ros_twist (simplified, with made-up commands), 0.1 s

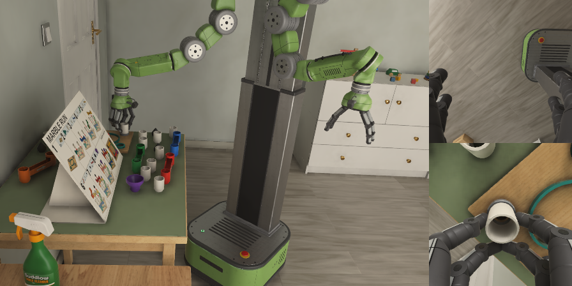R 402 -428 42, 1 0 -100, 100 7 1, 28, tips 19 -20 146, 18 24 147, -18 7 142, -18 -4 142. L 122 446 222, 0 0 -100, 0 -100 0, 126, tips 18 74 147, 18 -74 147, -18 -74 147, -18 74 147. Base. Camera 1406 772 688, -75 -52 -41, -60 79 9

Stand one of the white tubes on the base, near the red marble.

right_twist: {linear: {x: 0.000, y: 0.000, z: 0.000}, angular: {x: 0.00, y: 0.00, z: 0.00}}
right_gripper: {position: 0.029}
right_thumb: {thumb_x: 0.000, thumb_y: 0.000, thumb_z: 0.000}
right_index: {index_x: 0.000, index_y: 0.009, index_z: -0.002}
right_middle: {middle_x: 0.000, middle_y: 0.011, middle_z: 0.000}
right_ring: {ring_x: 0.000, ring_y: -0.010, ring_z: 0.000}
left_twist: {linear: {x: 0.000, y: 0.000, z: 0.000}, angular: {x: 0.00, y: 0.00, z: 0.00}}
left_gripper: {position: 0.126}
left_thumb: {thumb_x: 0.000, thumb_y: 0.000, thumb_z: 0.000}
left_index: {index_x: 0.000, index_y: 0.000, index_z: 0.000}
left_middle: {middle_x: 0.000, middle_y: 0.000, middle_z: 0.000}
left_ring: {ring_x: 0.000, ring_y: 0.000, ring_z: 0.000}
cmd_vel: {linear: {x: 0.000, y: 0.000}, angular: {z: 0.00}}
